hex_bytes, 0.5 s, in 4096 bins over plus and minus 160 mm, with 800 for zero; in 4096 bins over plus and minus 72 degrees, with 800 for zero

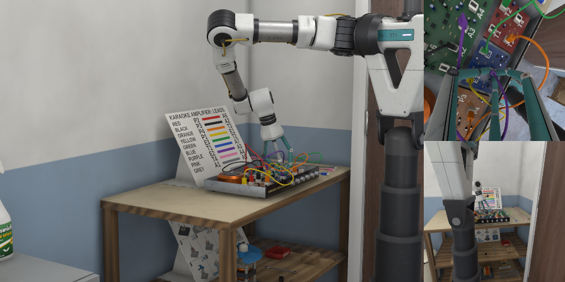R 264 455 2260, 30 94 16, 81 -16 -57, 5, tips 0 -16 197, 4 4 198, -3 4 198. Base. Camera 1345, 0 15 99, 100 0 0

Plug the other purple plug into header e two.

8037FE7EC802805802E1180069E8A6A5A9619345A1960932800800800
